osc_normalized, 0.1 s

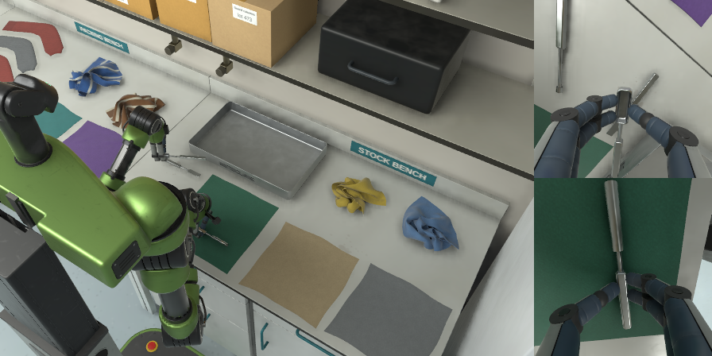R 398 -18 22, -3 6 -100, -100 0 3, 7, tips 0 -12 144, 12 12 146, -12 12 146. L 545 249 92, 0 -3 -100, 86 50 -1, 12, tips 0 14 144, 12 -14 146, -12 -15 146. Base. Camera -282 -729 1437, 53 35 -77, 54 -84 -1

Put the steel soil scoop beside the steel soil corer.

[-0.001, 0.002, -0.006, 0.000, 0.000, 0.000, 1.00, 0.000, -0.054, 0.022, 0.000, 0.053, 0.022, 0.000, 0.050, 0.022, 0.000, 0.000, 0.000, 0.000, 0.000, 0.000, 0.99, 0.000, 0.000, 0.000, 0.000, 0.000, 0.000, 0.000, 0.000, 0.000, 0.000, 0.000, 0.000]
